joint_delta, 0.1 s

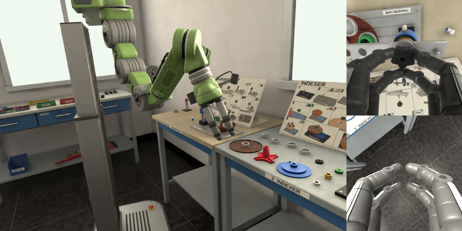R joints 70 25 20 85 134 145 169, 316 -696 239, 29 -22 -93, -36 -93 10, 4, tips 18 -10 147, 18 10 147, -18 10 147, -18 -10 147. L joints -18 6 60 47 57 -146 -6, 548 50 187, 3 1 -100, -14 99 1, 20, tips 18 16 147, 18 -20 146, -18 -6 142, -18 5 142. Torso joints 768. Base. Camera 63 -1243 455, 20 94 -26, 97 -23 -8

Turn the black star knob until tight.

R500500500500500501499499t500500500i500500499m500500499r500500500 L504492506504503497499485t500481492i500528488m500514493r500486494 B500500500
